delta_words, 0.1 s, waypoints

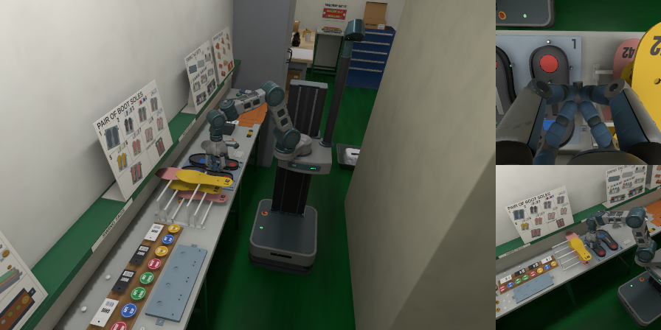R -104 877 1253, 3 100 -1, -83 2 -56, 13, tips 0 -16 157, 15 0 156, 0 16 156, -16 0 156. Base. Camera 1855, 3 56 83, 100 -5 0

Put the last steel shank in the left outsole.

R left 21 down 27 away 34 tipaway 1 ccw 3 tipleft 2 close 13t500504498i494500497m500495497r506500497 B500500500
